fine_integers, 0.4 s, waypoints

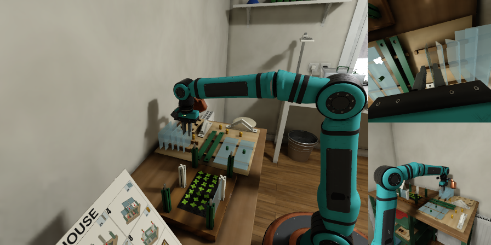R 719 -122 96, 0 0 -100, 100 -9 0, 18. Camera 423 697 620, 31 -83 -47, -94 -33 -4
71886,-12203,9562,-23142,-21176,30,1774

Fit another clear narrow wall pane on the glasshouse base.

71878,-12241,9536,-23135,-21169,37,0
